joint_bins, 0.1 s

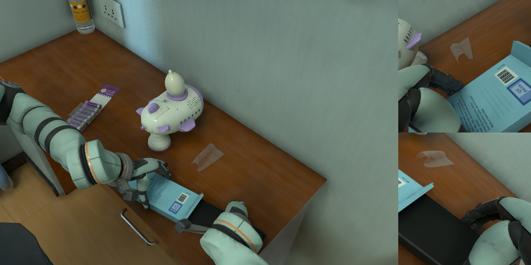R joints 65 52 -77 106 51 -49 82, 499 -71 16, -9 24 -97, 92 38 1, 60, tips 13 4 104, 20 77 105, 6 76 105. L joints 44 39 -62 122 44 -111 140, 439 85 17, 10 -24 -97, -93 -37 0, 69, tips 13 2 105, 18 -81 107, 4 -79 105. Torso joints 202. Base. Camera 253 -322 678, 41 55 -73, 80 -60 -1

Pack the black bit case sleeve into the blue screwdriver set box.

128 127 128 128 128 127 129 144 128 128 128 128 128 128 128 128 128 128 128 128 128 128 128 128 172 128 128 128 128 128 128 128 128 128 128 128 128 128
